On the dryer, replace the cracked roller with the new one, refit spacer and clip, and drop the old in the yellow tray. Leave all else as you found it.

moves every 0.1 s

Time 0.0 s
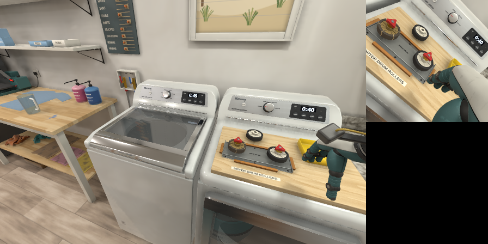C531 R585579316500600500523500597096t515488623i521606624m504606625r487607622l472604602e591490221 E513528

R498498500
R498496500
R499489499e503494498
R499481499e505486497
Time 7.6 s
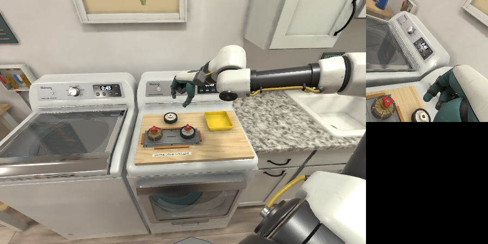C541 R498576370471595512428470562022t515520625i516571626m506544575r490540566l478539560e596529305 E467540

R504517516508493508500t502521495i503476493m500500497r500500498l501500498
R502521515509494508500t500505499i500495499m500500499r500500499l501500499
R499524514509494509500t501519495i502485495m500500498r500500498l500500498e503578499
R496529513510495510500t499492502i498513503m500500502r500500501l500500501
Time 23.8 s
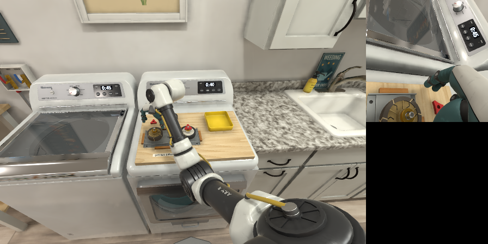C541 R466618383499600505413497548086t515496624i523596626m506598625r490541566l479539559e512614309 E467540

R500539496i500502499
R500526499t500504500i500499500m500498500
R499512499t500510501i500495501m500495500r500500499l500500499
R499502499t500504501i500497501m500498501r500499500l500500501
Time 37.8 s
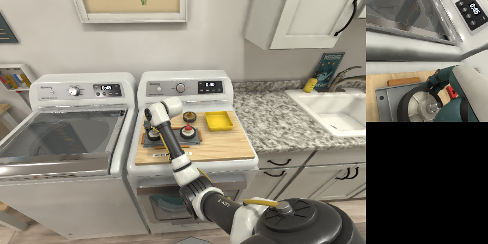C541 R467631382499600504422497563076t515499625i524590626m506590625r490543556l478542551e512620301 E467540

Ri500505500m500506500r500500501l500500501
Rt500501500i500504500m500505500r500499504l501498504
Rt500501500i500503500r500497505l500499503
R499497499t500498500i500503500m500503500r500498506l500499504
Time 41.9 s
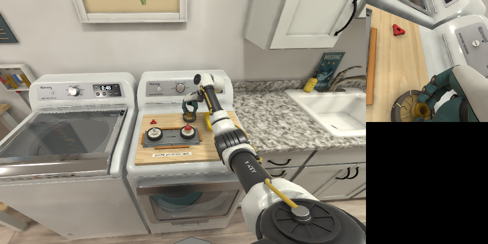C541 R510627417500600504412498548019t515529625i524564625m506562626r490540566l479539559e539593328 E467540

Rt501512497i499494499m500499498r500500498l500500499
Rt501511498r500500497l500500497
Rm500497499r500500497
Rt501509498i499494499r500500497l501500497
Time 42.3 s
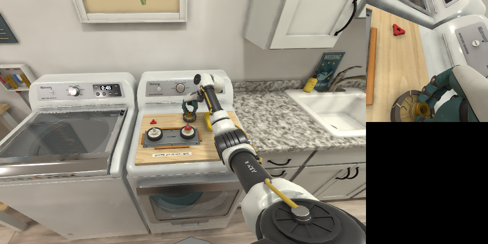C541 R510627417500600504412498548017t515531625i524563625m506563625r490540563l479539557e539593328 E467540

Rr500500497
Rt501510497r500500497l501501498
Ri499493498r500500497l500501498
R499497498t502510497m500496498l500500498
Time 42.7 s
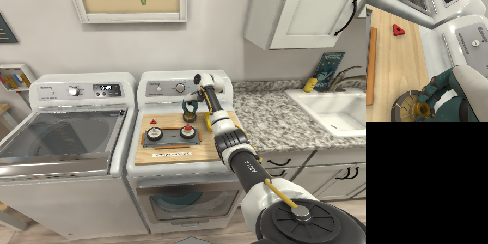C541 R510627417500600504412498548016t514532625i524563626m506563625r490540560l479540554e539593328 E467540

R499487497r500501497l500500498
R497475495t502511497l500501498
R490464489
R480463480r500501499l500501499
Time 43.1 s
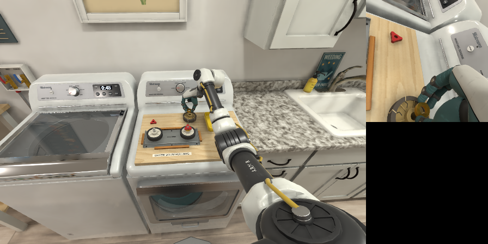C541 R508619416500600505413497548016t514531624i524563626m506563625r490541557l479541552e539593328 E467540

R469473471l500501499
R461486465t502513497i498492498m500496499r499501499
R457496463r499501499
R457499463r499502499
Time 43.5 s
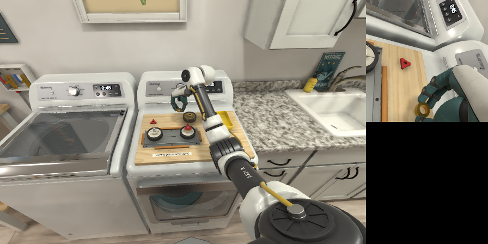C541 R494612403500600505413497548016t514532625i524563626m506563625r490542556l478542551e534601324 E467540

R457500463i499491497
R457500463
R458500464
R460500465
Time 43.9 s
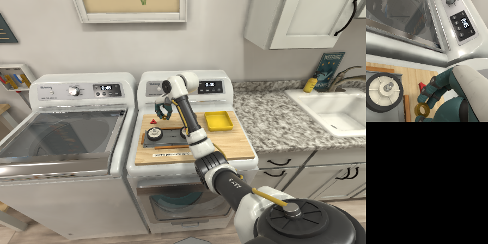C541 R477613389500600505413497548016t514532625i524562626m506563625r489543556l478542551e522609316 E467540

R467499471
R476499479
R488499488
R496499495
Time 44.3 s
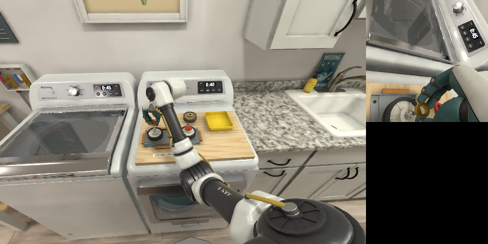C541 R467613381500600504412498548016t514532625i524562626m506563625r489543556l478542551e512612310 E467540

hold
hold
hold
R499505499
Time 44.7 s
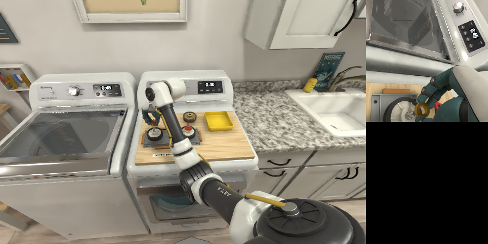C541 R467613381500600504412498548016t514532625i524562626m507563625r489543556l478542551e512612310 E467540

R500512500t503512496
R500514500
R500511499
R500510499
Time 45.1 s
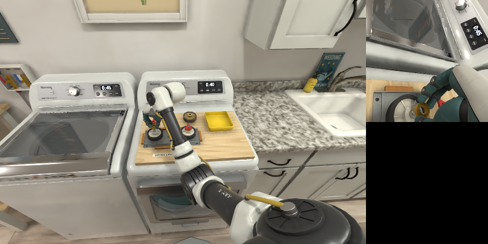C541 R467618381500600504412498548016t515531625i524562626m506563625r489543556l478542551e513614308 E467540

R500510499
R500510499
R500509499
R499505499
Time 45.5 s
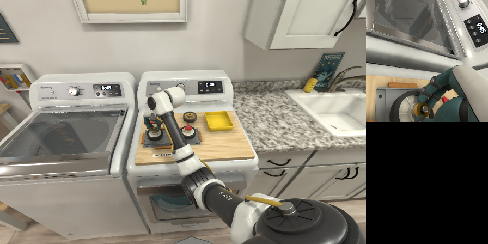C541 R467623381500600504412498548016t515531624i524562626m506563625r489543556l478542551e514616307 E467540

R499501499
hold
hold
Rt501506499i499496499m500498500
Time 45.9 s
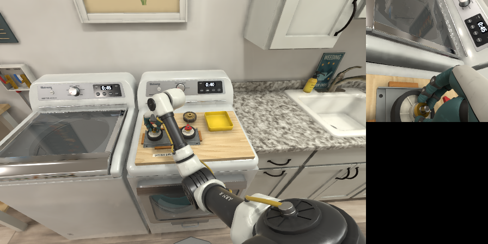C541 R467624381500600504412498548016t515531625i524562626m506562625r489543556l478542551e514616306 E467540

Rt500501500i500499500m500499500
Rt500498500i500502500m500502500
Rt500496500i500504500m500505500
R500498498i500504500
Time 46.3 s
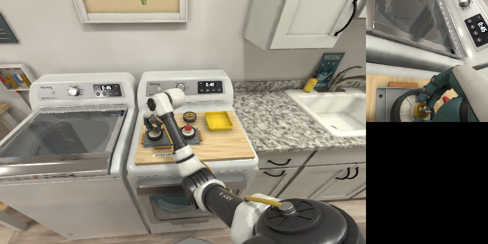C541 R467624381500600504412498548023t515528625i524565626m507566625r489543556l478542551e514616306 E467540

Ri500503500m500502500
Rr500499502l500499501
Rr500498506l500498505
R500497499t500493500i499507500m500507500r500499504l500499504
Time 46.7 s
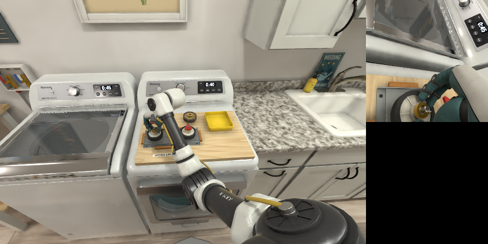C541 R467624381500600504412498548026t515526625i524568626m507567625r490541560l478540554e514616306 E467540

R500495498r500499506l501499506
R500489498m500506500r500499505
R499480498l501499504
R497473507i500501500
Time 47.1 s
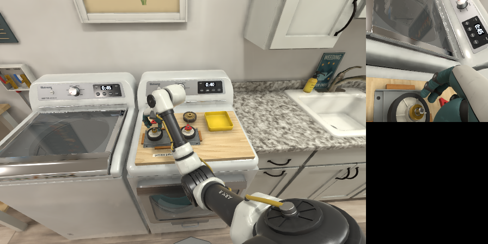C541 R467619381500600504413497548039t515520625i524574626m507574625r490540565l479539559e513615308 E467540

R494472522500499500500r500500501
R492480537500498500500
R490494546500497500500
R490510547
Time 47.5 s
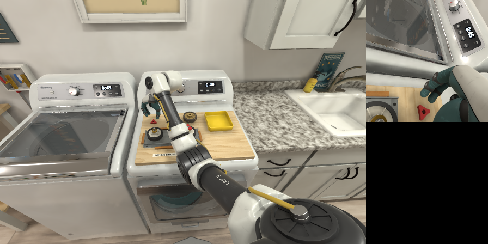C541 R464614397500600504411498546040t515519625i524575626m507574625r490540566l479539560e510602318 E467540

R491523541501499500500
R493529531
R495526521
R497517512
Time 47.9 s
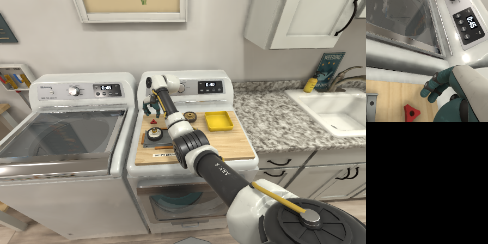C541 R461623408500600503411498545040t515519625i524575626m507574625r490540566l479539560e507591323 E467540

R499508504
hold
hold
hold
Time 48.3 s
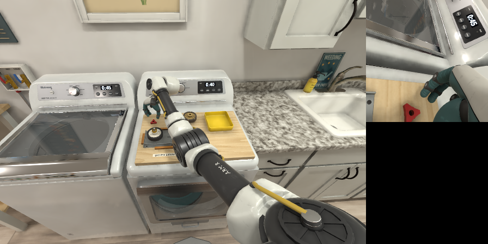C541 R461626410500600504411498545040t515519625i524575626m507574625r490540566l479539560e506590324 E467540

R500508498500498500500
R499518499500496500500
R500524500500495500500
R500521500500496500500t500502500i500499500m500499500
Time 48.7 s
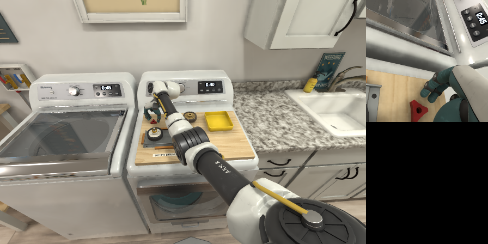C541 R461634410499600504409498540040t515519625i524575626m507574625r490540566l479539560e506588325 E467540

R500513499501497500500t501507499i500496499m500497499
R500505498t500503500i500496500m500497500
Rt501507498i500496499m500497499l500500499
Rt501513497i499494499m500495499r500500497l501500498
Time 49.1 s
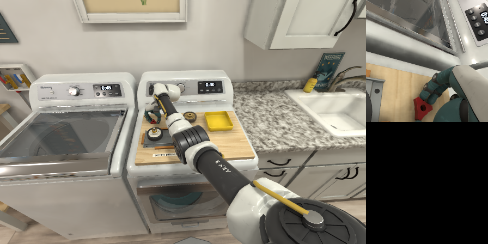C541 R461636411499600505408497539030t515525624i524570625m507571625r490540566l478539559e506587325 E467540

Rt500504500i500495500m500496500r500500501l501500500
Rt500497501i500501501m500501501r500500501l500500501
Rt500503500i500499500m500499500r500500501l500501500
Rt501511497i499496498m499496498r500500497l500500498
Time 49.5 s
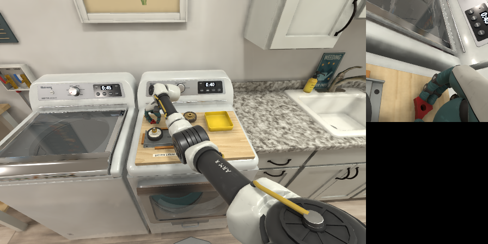C541 R461636411499600505408497539028t515526624i523569625m507570625r490540566l479539559e506587325 E467540

Rt501515496i499493498m499493498l501500497
Rr500500497l501501497
Rt501515496i500492498m500493498r500500497
Rl501501498
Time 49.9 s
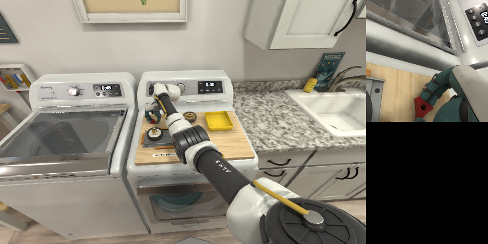C541 R461636411499600505408498539026t515528624i523568625m506569625r490540561l479540555e506587325 E467540

Rm500493498r500500497l500500498
Rl500500498
R499493497i499493499r500501497l500500498
R499481497
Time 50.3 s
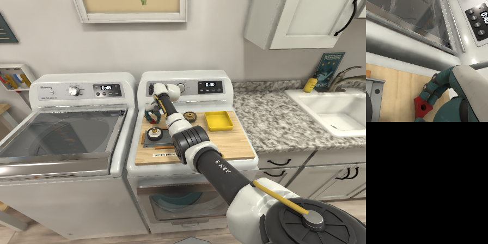C541 R461635411499600505408498539025t515528624i524568625m506569625r490541558l479540553e506588325 E467540

R500465493500500500500r500501498l500501498
R502452487
R505452477500501500500
R507461468500503500500i499492498r500501499l500501499
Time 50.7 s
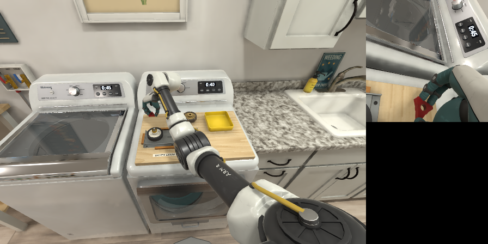C541 R462618405499600505408497540025t515528624i524568625m506569625r490541557l478541551e508592323 E467540

R508472461499504500500
R509482453499505500500
R510490449499505500500
R509497454499505500500
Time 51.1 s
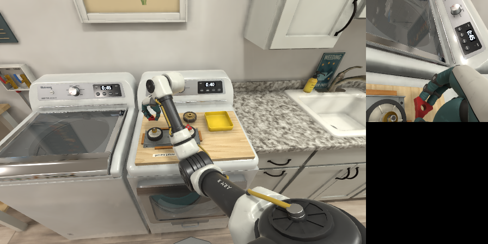C541 R466612387499600505411497546025t515528624i523568625m506569625r490542556l478542551e511606315 E467540

R506499465499504500500
R503500480
R501500491
hold
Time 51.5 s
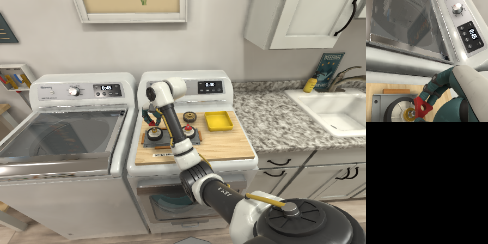C541 R467612380499600504413497548025t515528624i523568625m506569625r490542556l478542551e512612310 E467540

hold
hold
R500505499
R501513500
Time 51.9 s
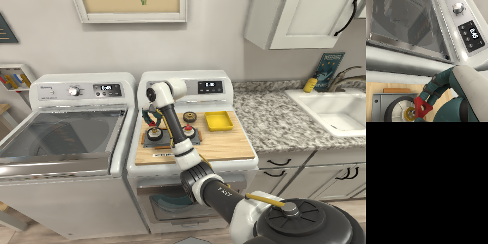C541 R468614380499600504413497548025t515528624i523568625m506569625r490542556l478542551e512613310 E467540

R501516500
R501512500
R500510500
R499509499
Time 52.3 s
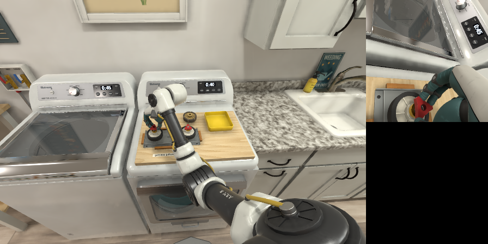C541 R468620381499600504413497548025t515528624i523568625m506569625r490542556l478542551e514615308 E467540

R499506498
hold
hold
hold
Rt500508498i500496499m500497499
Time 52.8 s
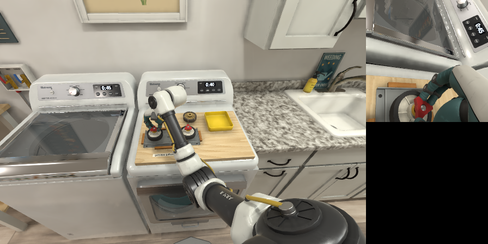C541 R468621381499600504413497548025t515528624i523568625m506569625r490542556l478542551e514616307 E467540

Rt500501500i500499500m500499500
Rt500498500i500502500m500502500
Rt500496500i500504500m500504500
Rt500496500i500505500m500505500
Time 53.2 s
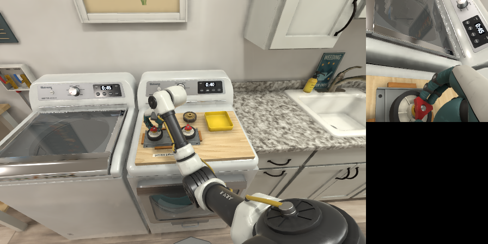C541 R468621381499600504413497548030t515525624i524570625m506571625r490542556l478542551e514616307 E467540

Ri500503500m500503500
Rt500497500i500502500r500498503l500499501
Rr500498506l501498505
R500497499t500487500i500511500m500511500r500499505l500498504
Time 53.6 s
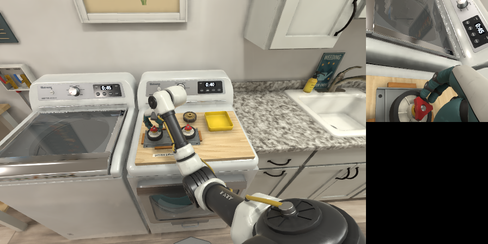C541 R468621381499600504413497548039t515521624i524574625m506574625r490540560l478540554e514616307 E467540

R500495499t500476500i500523500m500523500r500500503l501499506
R500492498t500476500i500523500m500523500r500500502
R500488498r500500502l501499504
R502487496500500499500r500500502l500500502
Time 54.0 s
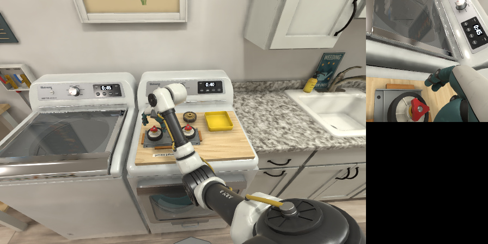C541 R468618381499600504413497548089t515495624i524599625m507599625r490540563l479539559e514615308 E467540

R507490493r500500502l500500501
R512494490501500498500r500500502
R517498488501500498500
R518500487500500498500
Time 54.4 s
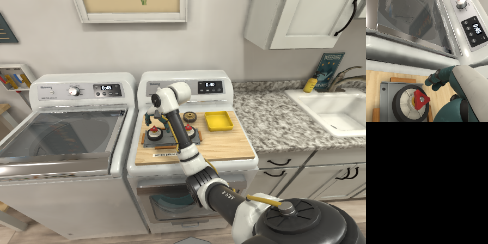C541 R473617377502600505412499548090t515494624i524599625m507599625r490540566l479539559e517616308 E467540

R517501488500500498500
R512500491500500498500
hold
R500498497
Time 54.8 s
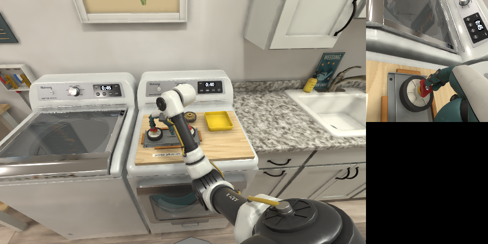C541 R477617375504600505412501548090t515494624i524599625m507599625r490540566l479539559e521618306 E467540

hold
hold
R501502499
R502505500
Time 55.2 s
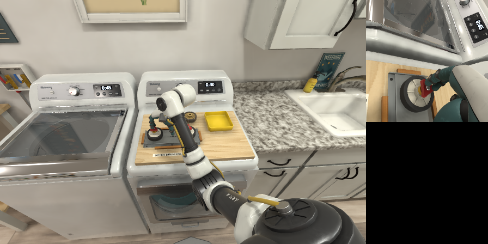C541 R478618375504600505412501548090t515494624i524599625m507599625r490540566l479539559e522618306 E467540

R502508500
R502509499
R502512498
R502516498
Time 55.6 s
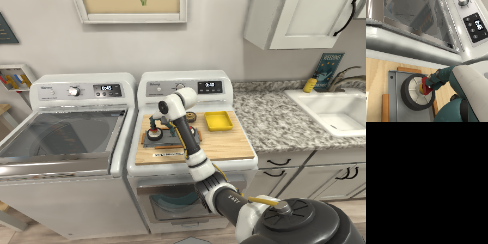C541 R478620376502600507412498548091t515494624i524600625m507600624r490540566l479539559e524620306 E467540

R502519499
R502522499m499499502
R501522500i500498500m499498502
Rm500497503
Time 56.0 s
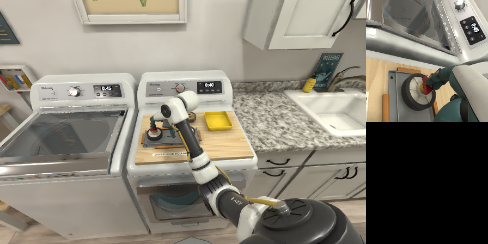C540 R478621376498600510413494548092t515494624i523601625m506601623r490540566l479539559e526621306 E467540

Ri501496501
Rm500496504
hold
R501517500i501497501
R500510500m499497504
R499503500i500497501
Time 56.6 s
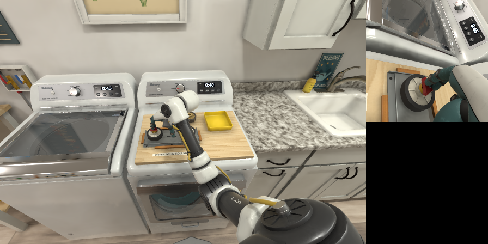C541 R478620376498600509412494548090t515494624i524599625m507600625r490540566l479539559e526621306 E467540

R498498500
R499490501t500501500m500498501
R501480501i500500499
R509475511499502498500i500501499m500499498
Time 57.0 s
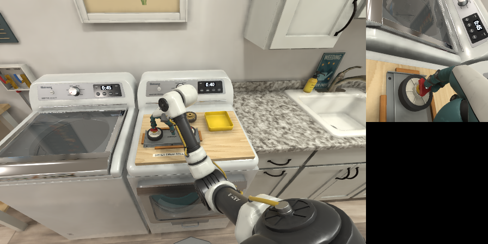C541 R478616375503600505412500548087t515495624i524597626m506597627r490540566l479539559e523618307 E467540

R521481526500505500500m500501498
R532490539500507501500
R536496544499508502500
R535500546500508503500
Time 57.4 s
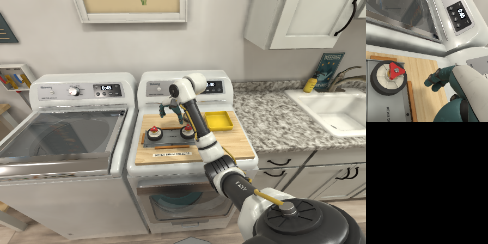C541 R489612390502600504417499555087t515495624i524598625m506598625r490540566l479539559e533610317 E467540

R534504545500508503500
R532508544501507502500
R532512543
R528515537
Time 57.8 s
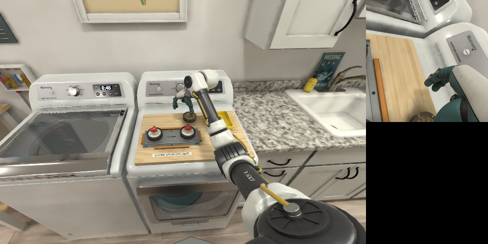C541 R503616408499600504422497563087t515495624i524598625m506598625r490540566l479539559e540602323 E467540

R521514528
R513510517
R505504507
hold
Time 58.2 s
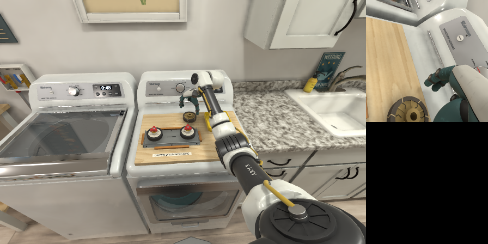C541 R509620417499600504422497563087t515495624i524598625m506598625r490540566l479539559e539596326 E467540

R499498498
hold
R500500498
R500506499
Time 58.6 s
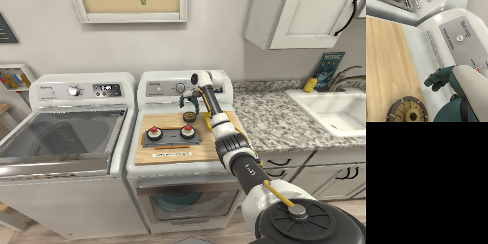C541 R509621417499600504422497563087t515495624i524598625m506598625r490540566l479539559e540597326 E467540

R500512499
R500519499
R501522500
R501521500
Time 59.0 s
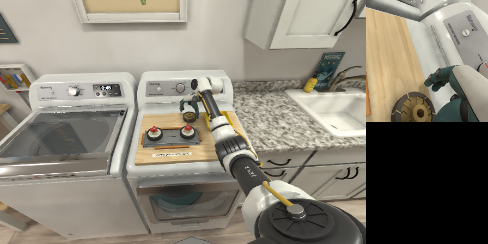C541 R509628417500600504422497563087t515495624i524598625m506598625r490540566l479539559e539599325 E467540

R501516499t500505500i500496500m500495500
R500509498t500507501m500497500
R500503498t500504500m500497500
Rt500501500i500499500
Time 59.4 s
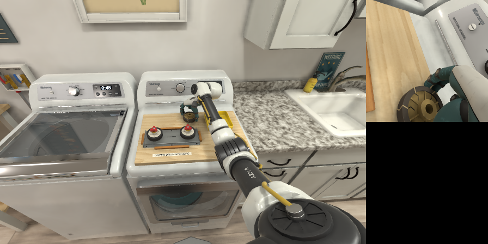C541 R510633417499600504422497563078t515501625i524594625m506595625r490540566l479539559e539600324 E467540

hold
Rt500505500i500494500m500495500
hold
Rt500505500i500494500m500495500
Rt500499500i500499500m500495500
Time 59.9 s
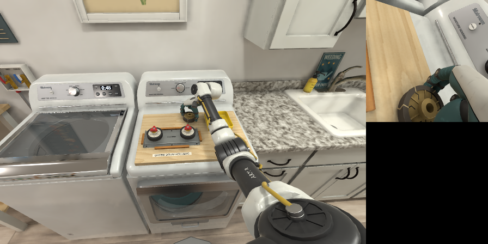C541 R510633418499600504422497563072t515502624i524589625m506589625r490540566l479539559e539600324 E467540

Rt500508500i499496500m500497500
Rt501517500i499492501m500495500r500500497l500500497
Rt501524499i499489500m500492499
Rm500491499r500500497l501500497
Ri499488500m500489499r500500497l501501498
